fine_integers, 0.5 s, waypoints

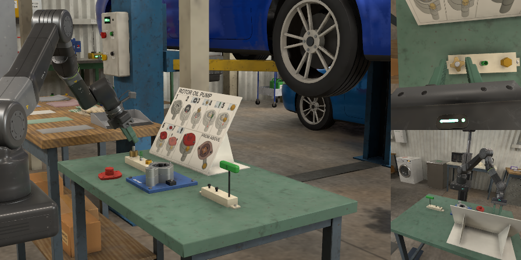R 630 464 896, 50 2 -86, 5 -100 0, 35. Base. Camera -172 -1338 1298, 51 84 -19, 86 -52 -1
62973,46385,89611,-30216,-798,-8189,3531,0,0,0

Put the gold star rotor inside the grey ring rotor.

62979,46197,86392,-30200,-794,-8197,3531,12,22,-4
